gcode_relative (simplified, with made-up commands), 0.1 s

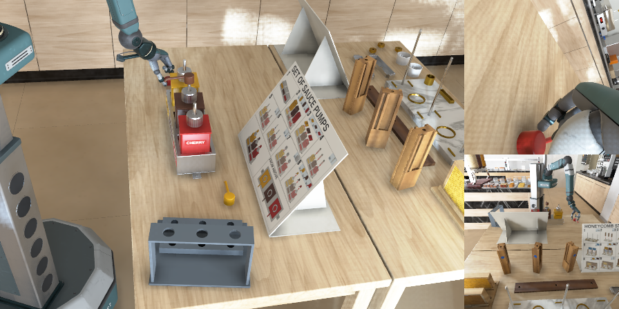R 526 -328 820, -4 -42 -91, 100 -9 0, 27, tips 15 18 124, 15 76 125, 6 43 74. Base. Camera -869 -882 1723, 75 16 -64, 26 -96 7

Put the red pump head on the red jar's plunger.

G91 G1 X0.0 Y0.0 Z0.0 A0.0 B0.0 C0.0 S10.3
M100 (thumb) 0.0 3.0 0.0
M100 (index) 0.0 -3.6 0.0
